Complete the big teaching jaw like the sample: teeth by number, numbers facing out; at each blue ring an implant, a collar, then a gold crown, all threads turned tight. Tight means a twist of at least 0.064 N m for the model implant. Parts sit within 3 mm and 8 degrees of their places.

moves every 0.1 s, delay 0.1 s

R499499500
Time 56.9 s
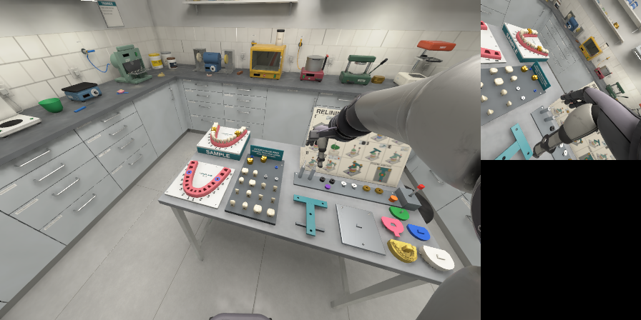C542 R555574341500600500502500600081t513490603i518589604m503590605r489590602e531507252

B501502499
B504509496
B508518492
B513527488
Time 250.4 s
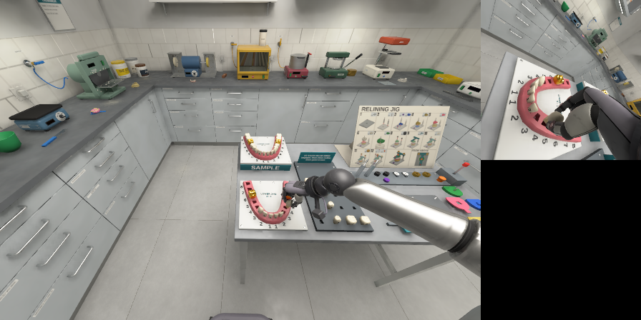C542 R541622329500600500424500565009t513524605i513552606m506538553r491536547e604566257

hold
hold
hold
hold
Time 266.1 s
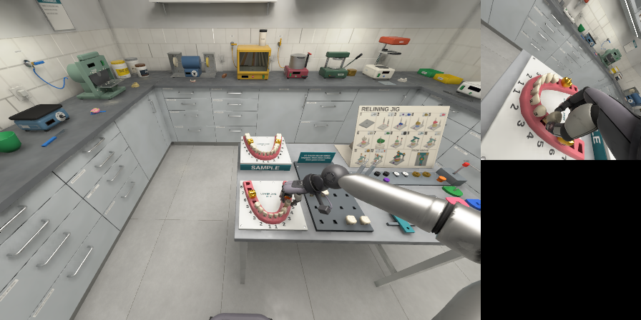C542 R543626333500600500411500545011t513522604i513553606m505538553r492536547e601562264

hold
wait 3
R500500500
R500503500e501505500
R499507500
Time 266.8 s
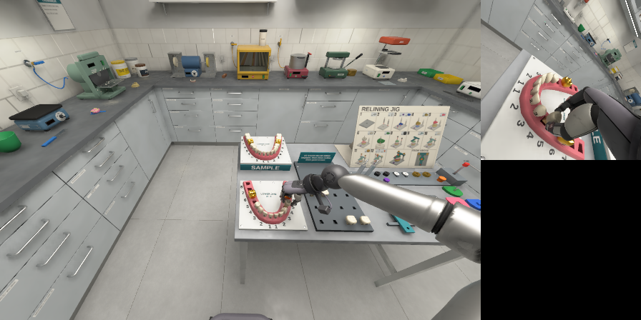C542 R543626334500600500411500545011t513522605i513553606m505538554r492535548e601562264

R498512500
R497515501
R497512501
hold
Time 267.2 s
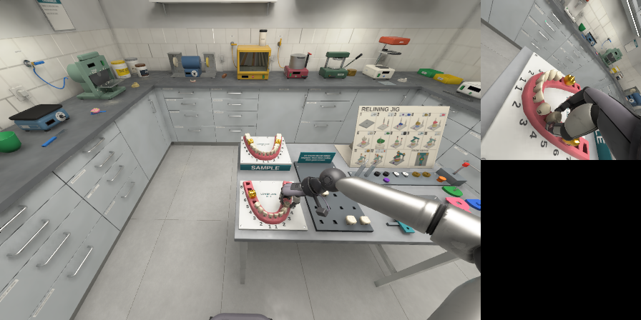C542 R543631334500600500411500545011t513522605i513553606m505538554r492535548e600564265

R498502500
hold
hold
Rt500504499i500496499
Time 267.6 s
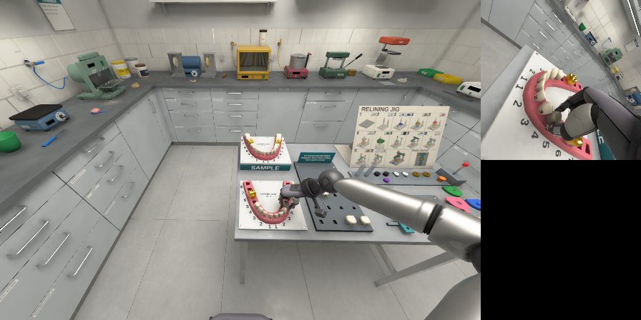C541 R543632334500600500411500545011t513522605i513552606m505538554r492535548e600564265

R499499500t501500500i500501500
Rt500499500i500502500
Rt500497500i500503500
Rt500496500i500503500
R499497499t500493500i500509500m500500502r500499502
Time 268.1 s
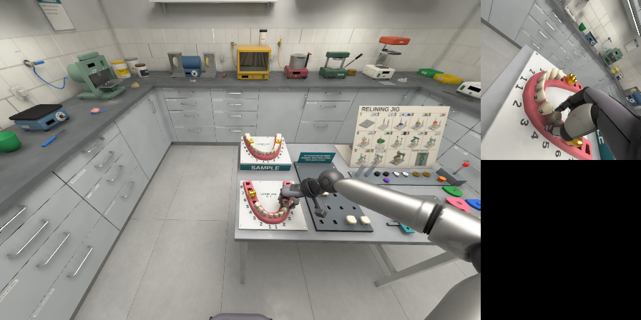C542 R543632334500600500411500545014t513520605i513555606m505538554r492535548e600564265

R499488499t500488500i500515499m500499504r500499504
R500479500500502499500t500492500i500512499m500500505r500499505
R505476503500513499500m500500505r500499505
R512479506500527500500m500500504
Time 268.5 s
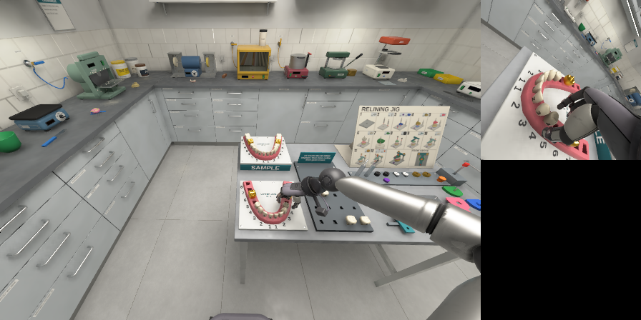C542 R543629334500600500411500546030t513510605i513567606m505537557r492534551e600564264

R521486510500539500500m500499503r500500502
R527492513500545500500m500499502r500500501e505494485
R530497516500548500500e503496490
R532498518500549501500
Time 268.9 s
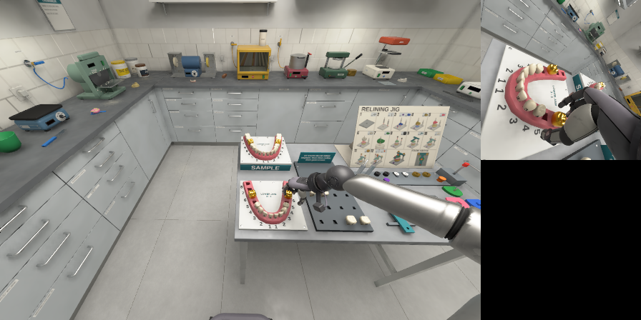C541 R549623337501600500433501575032t513509605i513569605m505537562r492534555e602560260

R532499518501549500500
R534499519501547500500
R540499522501536500500
R545501524501522500500
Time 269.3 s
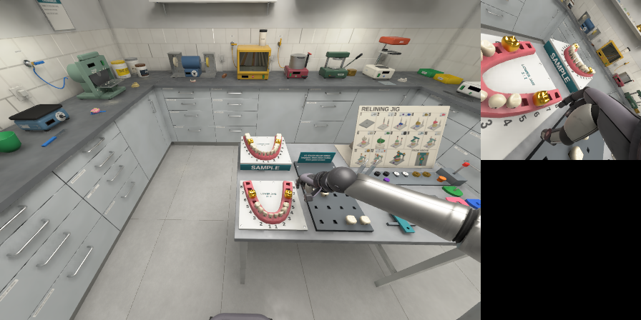C542 R560623343500600499482501598031t513509605i513569605m505536562r492534555e602558259

R540507521
R530512515
R516511508
hold
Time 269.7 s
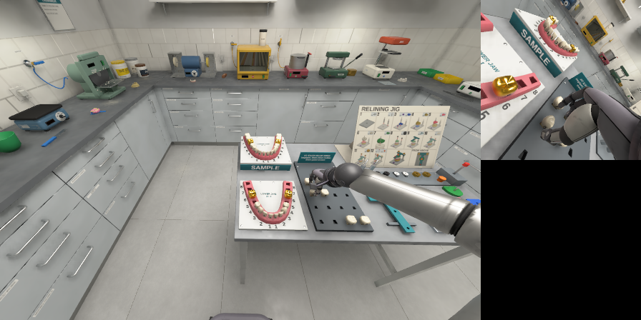C542 R573625350500600500501500600031t513509605i513569605m505536562r492534555e601558260

hold
hold
R499499500500501500500
hold
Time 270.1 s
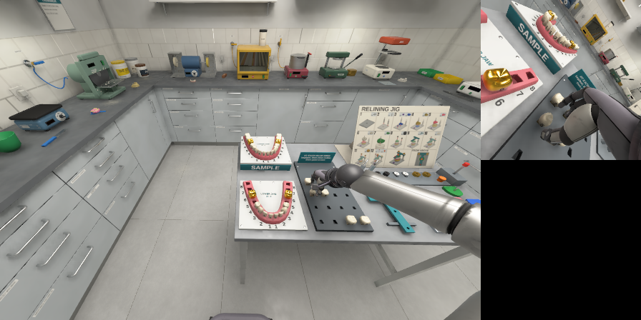C542 R575627351500600500501500600031t513509605i513569605m505536562r492534555e601559261

R499499500
hold
hold
R499505499t500504500i500495500
R499511499
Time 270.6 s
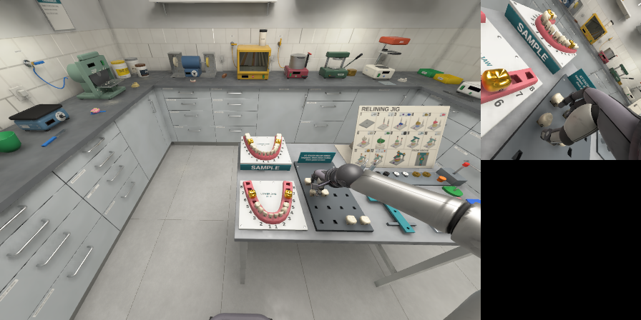C542 R575627351500600500502500600031t513509605i513569605m505536562r492534555e601559261

R499515500i500495500
R499515500t500504500i500495500
R499512500t499504500i499495500
R499509499t499504500i499495500
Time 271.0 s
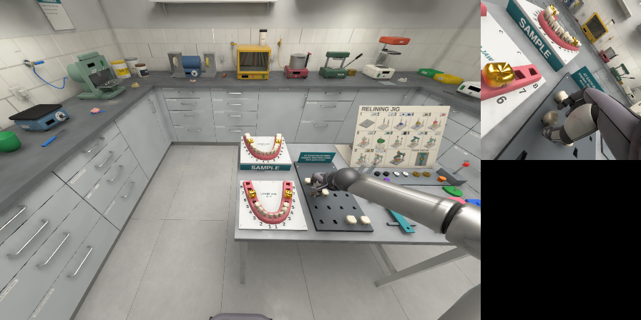C542 R575632351500600500502500600023t513513605i513563605m505536562r492534555e601559262

Rt500505500i500495500
Rt500505500i500495500
Rt500505500i500494500
Rt500505500i501494500
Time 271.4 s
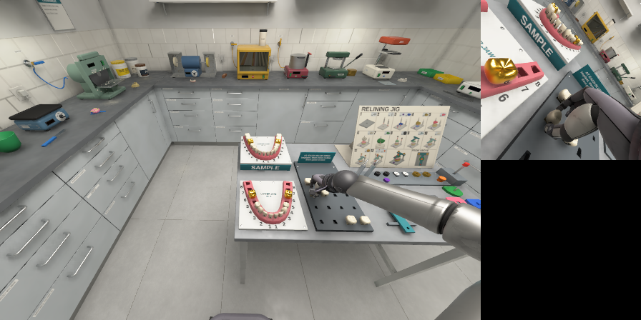C542 R575633351500600500502500600015t513519605i512557605m505536562r492534555e600560263

Rt500506500i501494500
Rt500503499i501496499
R499498500t500508497i501491497m500500499r500500499
R499495500t501514496i502486495m500500497r500500497
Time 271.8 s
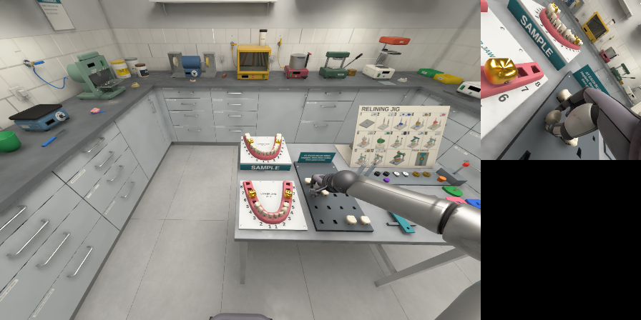C542 R575633351500600500502500600012t513521605i513555606m505536562r492534555e600560263

R499486500t501515496i502486495
R499476499500501500500t501515496m500500497e503498493
R498467499500506500500m500500497r500500498
R494462498500512500500r500500498
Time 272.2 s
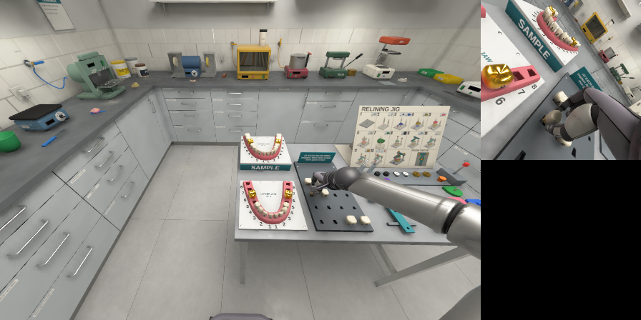C542 R575629351500600500503500600011t513521604i513553605m505536559r492534552e601559262

R478465496500521499500t502515496m500500497r500500498
R461472493500528499500
R445482490500531499500m500500497r500500498
R438490489501532500500e466475537
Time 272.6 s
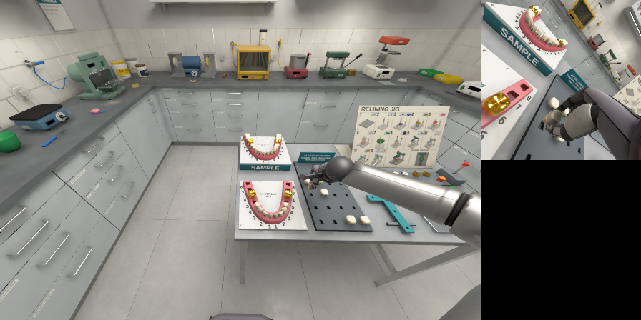C541 R567618349500600499526501596011t513522604i513554605m506537556r492534550e599554263

R434497488501532500500e459478542
R434499488501531500500m500501499r500501499e451481545
R433500487500531500500e444484545
R432499487500531500500e439487542
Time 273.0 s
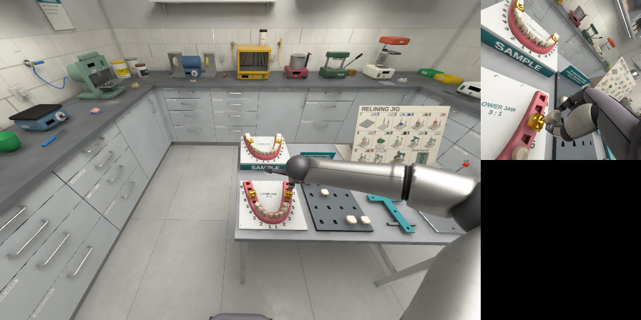C542 R546617346500600500559500581011t513522604i513554605m506537554r492534548e586546276

R432500487500531500500e436493539
R433501487500531500500r500501499e434499535
R440508488500531500500e437507530
R449516490500529500500e443515526
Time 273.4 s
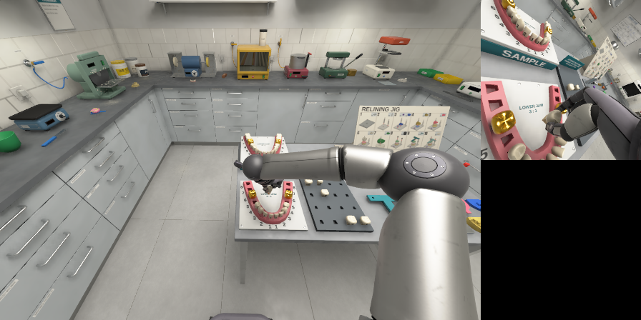C542 R525617342500600500583500555011t513522604i513554605m506537553r492535548e566543289

R466523493500522500500
R482525496500514500500
R493518497
R499510498
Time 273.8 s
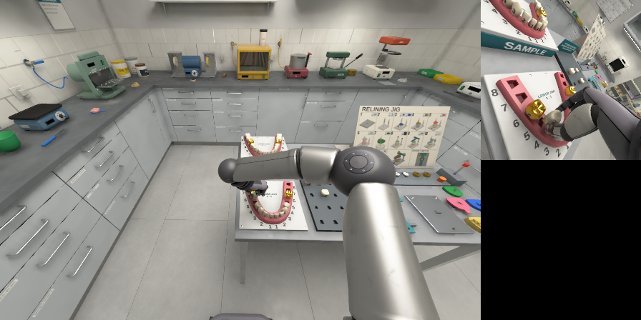C542 R514624340500600499594500534011t513522604i513554605m506537553r492536547e551548297

R499503499
hold
hold
hold
hold
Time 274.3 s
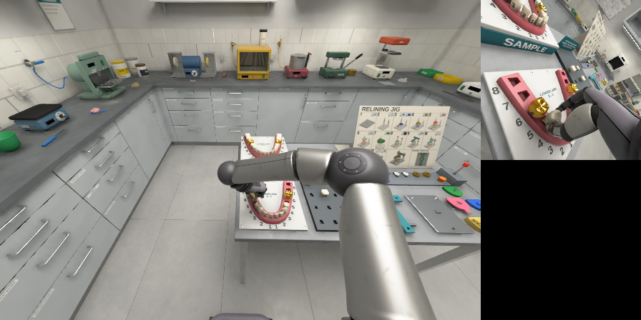C542 R514626340500600499595500533011t513522604i513554605m506537553r492536547e549549297

R500499499
R500501498
R500504498
R500508499
R501512500
R501515500501500500500
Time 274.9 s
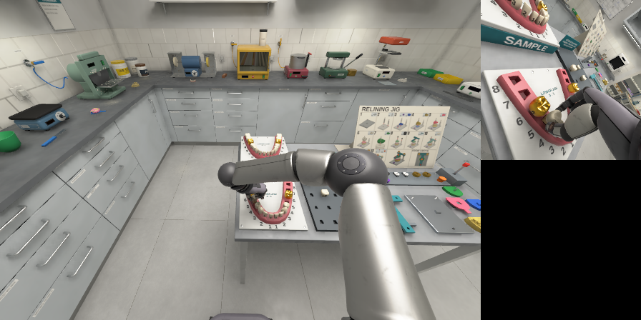C542 R514628339500600499594500533011t513522604i513554605m506537553r492536547e549550298

R501512500
hold
hold
R500500499
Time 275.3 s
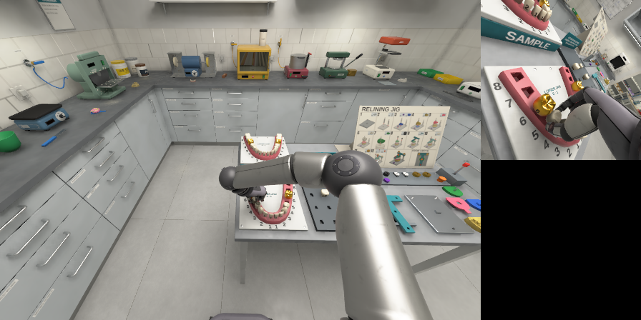C542 R514632340500600500594500533011t513521604i513554605m506537553r492536547e549551298

hold
hold
R500499500t501508498i501493498
R500498500t499500500i500500501
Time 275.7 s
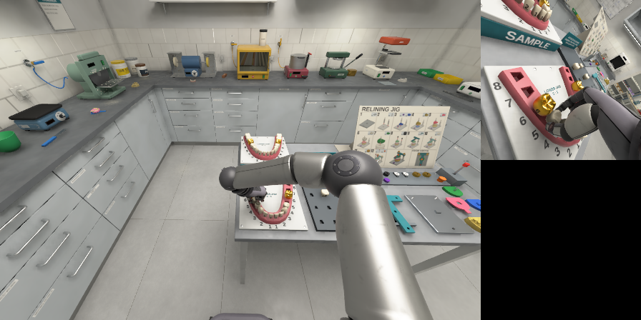C542 R514632339500600500594500533011t513521604i513554605m506537553r492536547e549551298

Rt500498500i500502500
Rt500497500i500502500
Rt500496500i500503499
R499497499t500493500i500509500m500499502r500499502
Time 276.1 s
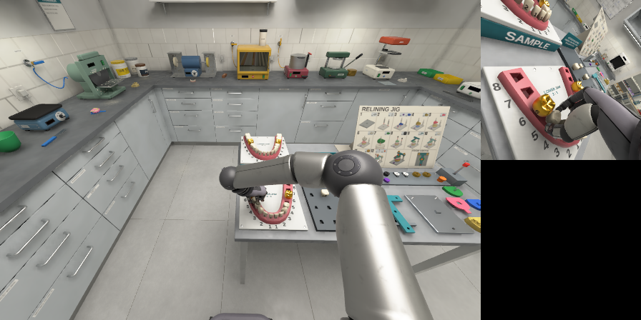C542 R514631340500600500594500533015t513519604i513556605m506537553r492536547e549551298

R499489499t500491500i500512500m500500505r500499504e504497498
R501479499500499500500i500510500m500499506r500499504e507492496
R510476503500494500500i500506500m500500505r500499505
R523478507500487500500m500500504r500499504
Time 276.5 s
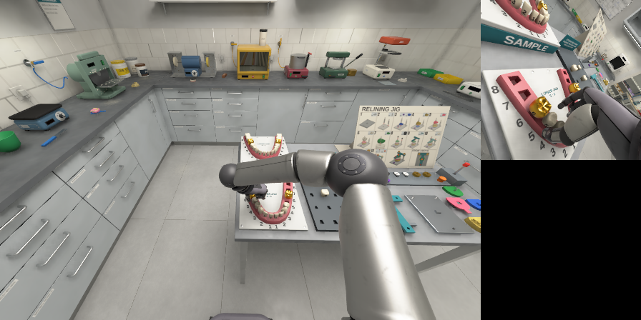C542 R515627340500600500594500533029t513510605i513567605m506537558r492534551e550550298

R539486513500480500500m500500503r500500504
R553492518500475500500r500500502e552493479
R561497521500472500500e558499475
R565499521500471500500e559503471
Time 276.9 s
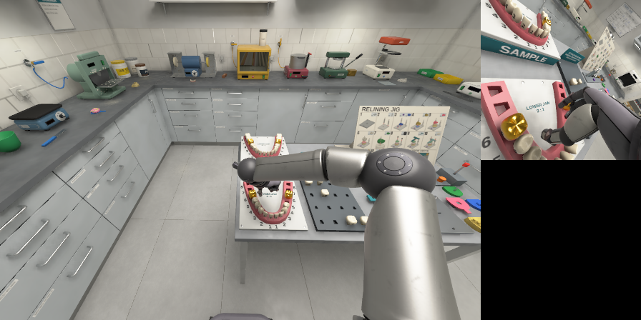C542 R528623345500600500584500554031t513509604i513569605m506536562r492534555e561546293

R565499521500470500500e556506468
R565499521500470499500e553510466
R565499522500470499500
R566500522501471499500
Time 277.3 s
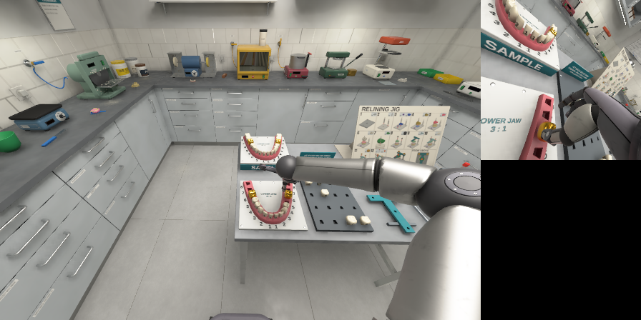C542 R549623352499600499562501579031t513509604i513569605m506536562r492534555e580547283

R566499523501471500500
R565499522501471500500
R564500522501471499500
R560502521501471499500e516523489
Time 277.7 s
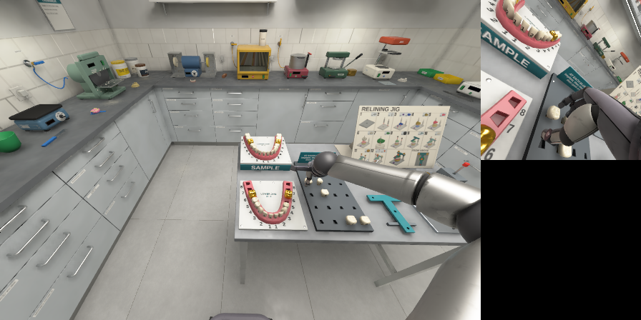C542 R571623360499600499533501595031t513509604i513569605m506536562r492534555e592552273

R548507516501475499500
R534511511501479499500
R518510506501487499500
R508506503501493499500
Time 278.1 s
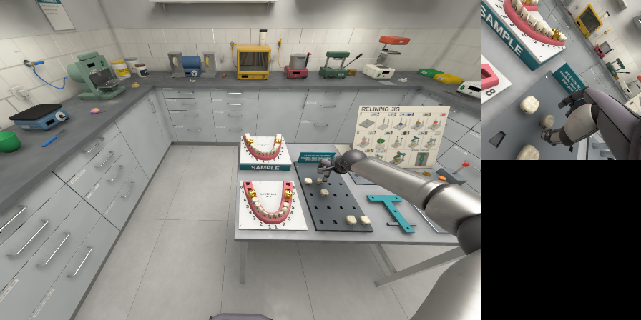C542 R586626365499600499506501600031t513509604i513569605m506536562r492534555e596559271

hold
hold
R499499499
hold
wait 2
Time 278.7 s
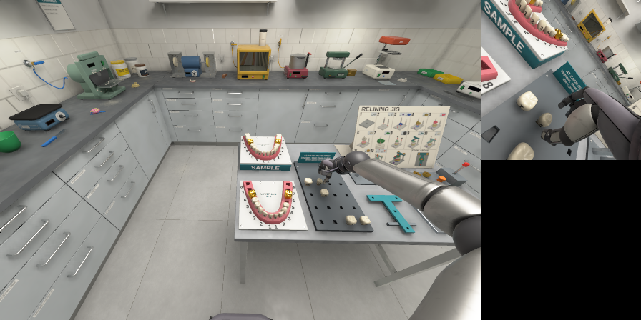C542 R588627366500600500502500600031t513509604i513569605m506536562r492534555e596561271

hold
hold
R498498499
hold
hold
R499499499
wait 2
R499506499t500505500i500495500
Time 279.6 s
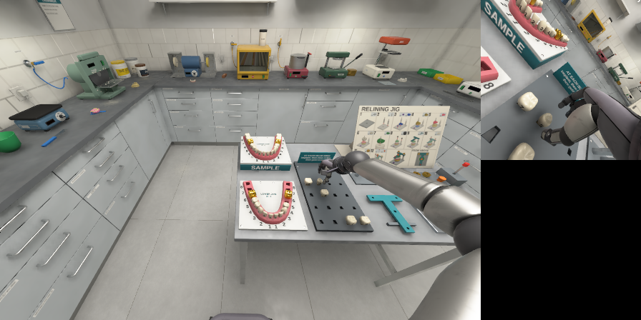C542 R588627365500600500502500600031t513509604i513569605m506536562r492534555e596561271

R499512499
R499515499t500505500i500495500
R499515499t500504500i500495500
R499512499t500504500i500495500
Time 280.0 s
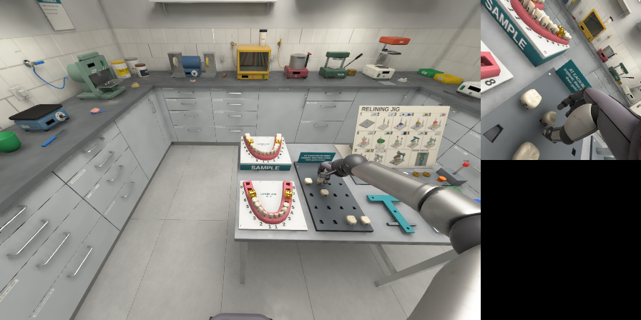C542 R588631365500600500502500600024t513514604i513564605m506536562r492534555e596562272

R499509499t500504500i500495500
Rt500504500i500495500
Rt500504500i500495500
Rt499504500i500495500
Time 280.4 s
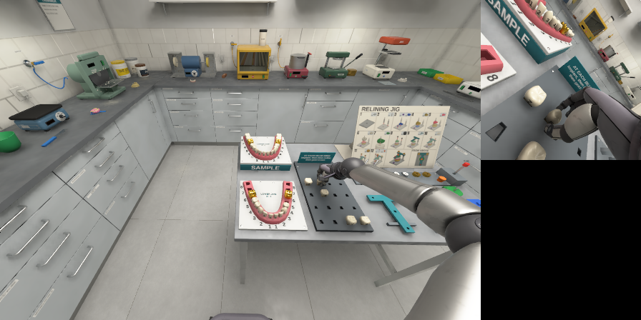C542 R588634365500600500502500600016t513518605i513558605m506536562r492534555e595563272

Rt499504500i500494500
Rt500505500i500498500
Rt501505499i501495498
R499497499t501510497i502490496m500500498r500500498
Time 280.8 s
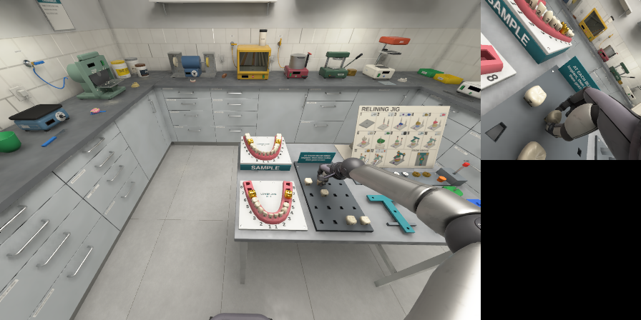C542 R588634365500600500502500600012t513521605i512555606m506536562r492534555e595563272

R499494499t501514496i502485495m500500497
R499486499r500500497
R499477499500499500500m500500497
R498468499500493500500m500500497r500500498
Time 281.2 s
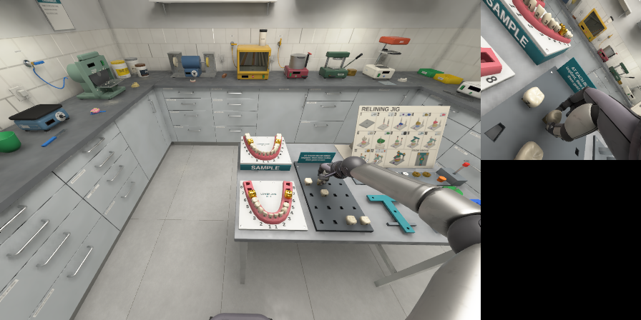C542 R588631365500600500502500600011t513522604i513554605m506537559r492534553e596562272

R495462497500486500500r500500498
R483465489500476500500
R468471480500467500500m500500497r500500498
R454482471500463500500
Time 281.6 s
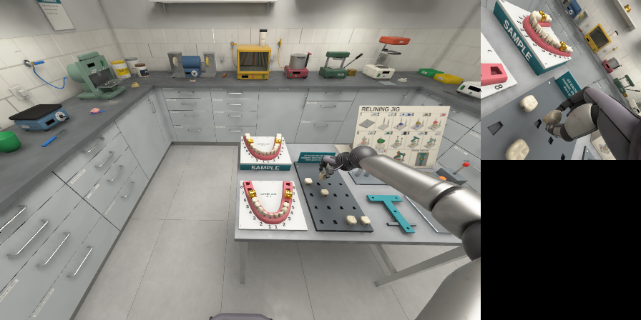C542 R585620363500600500484500599011t513521604i513553605m506537557r492534551e597560269

R447490467500462500500r500500498e510508484
R444496464500463500500
R444499464500463500500m500501499r500501498
R443499463500464500500
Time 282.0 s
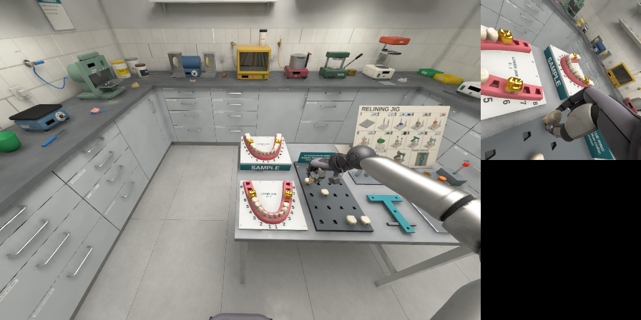C542 R568617353500600500445500583011t513521604i513553605m506537554r492534549e600562264

R444501464500464500500
R449508467499463500500
R457516473499464500500t502514496m500500499r499501499
R472523482499473501500
